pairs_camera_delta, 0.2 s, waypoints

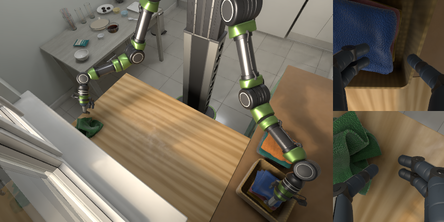R -524 -10 1177, -8 59 81, 10 -80 59, 30, tips 0 -24 146, 12 23 147, -12 23 147. L 479 389 798, 2 57 82, -68 61 -41, 57, tips 0 38 145, 12 -36 146, -12 -37 147. Base. Camera 1833, -7 -53 -85

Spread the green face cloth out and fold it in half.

R: position x=+0 y=+0 z=+0 rotation rx=-0.1 ry=+0.1 rz=+0.0 grip=+1 thumb thumb_x=+0 thumb_y=+0 thumb_z=+0 index index_x=+0 index_y=-1 index_z=+0 middle middle_x=+0 middle_y=+0 middle_z=+0 | L: position x=-1 y=-9 z=-12 rotation rx=-0.2 ry=+0.5 rz=-0.9 grip=+7 thumb thumb_x=+0 thumb_y=+3 thumb_z=+0 index index_x=+0 index_y=-3 index_z=+0 middle middle_x=+0 middle_y=-3 middle_z=+0
